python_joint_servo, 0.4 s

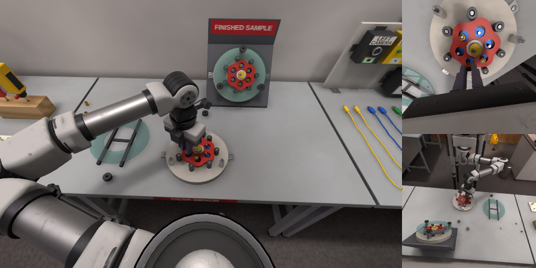R joints -78 95 82 133 81 92 -26, 579 65 74, 0 0 -100, -49 -87 0, 12. Torso joints 622. Base. Head 3 50. Camera 247 4 549, 64 3 -77, 5 -100 0
arm.servo_j([-1.360, 1.665, 1.439, 2.327, 1.410, 1.603, -0.460])
arm.gripper.move(0.012)
torso.move(0.622)
base.move(0.000, 0.000, 0.000)
head.move(0.046, 0.879)

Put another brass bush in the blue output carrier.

arm.servo_j([-1.356, 1.656, 1.460, 2.328, 1.431, 1.593, -0.463])
arm.gripper.move(0.000)
